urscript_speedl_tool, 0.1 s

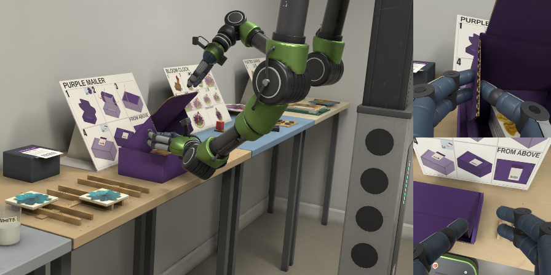R -33 215 1827, -53 84 13, 18 -3 98, 33, tips 0 -25 145, 12 25 147, -12 25 147. L -130 353 1609, -80 -10 59, 60 -4 80, 0, tips 0 1 141, 12 -15 147, -12 -17 144. Base. Camera 491, 1 21 98, 100 -6 0

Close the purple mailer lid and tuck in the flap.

speedl(in_tool([0.053, -0.219, 0.015, 0.00, -0.17, -0.33]), a=5) # right
rq_move(188) # right
set_thumb([0.000, 0.000, 0.000]) # right
set_index([0.000, 0.000, 0.000]) # right
set_middle([0.000, 0.000, 0.000]) # right
speedl(in_tool([0.000, 0.000, 0.000, 0.00, 0.00, 0.00]), a=5) # left
rq_move(254) # left
set_thumb([0.000, 0.000, 0.000]) # left
set_index([0.000, 0.000, 0.000]) # left
set_middle([0.000, 0.000, 0.000]) # left
set_base([0.000, 0.000, 0.00])
